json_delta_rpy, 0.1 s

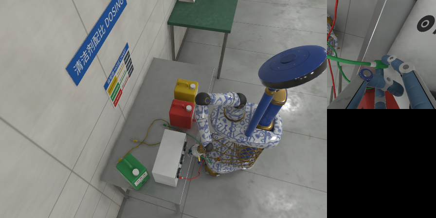R 315 357 859, 46 -6 -88, 88 -9 47, 22, tips 0 29 102, 13 1 149, -15 4 150. Base. Camera 202 1005 2559, 21 -49 -85, -96 -29 -8

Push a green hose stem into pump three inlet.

{"arm": {"position": {"x": 2.6, "y": -0.1, "z": 0.0}, "grip": 0.05}}
